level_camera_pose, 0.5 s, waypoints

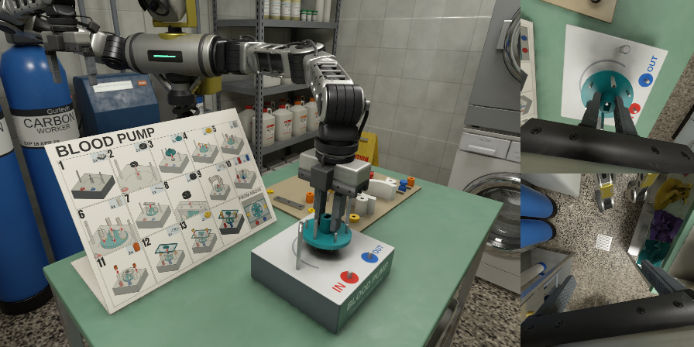R -505 126 918, 0 100 0, 96 0 -29, 110. L 125 310 504, -1 100 0, 72 0 -69, 23. Base. Camera 440, 0 40 92, 100 -1 0
R374532480500600500596500471110 L531578376499600500572500431023 B500500500

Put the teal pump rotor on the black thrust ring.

R374531479500600500596500471110 L531581376499600500572500431000
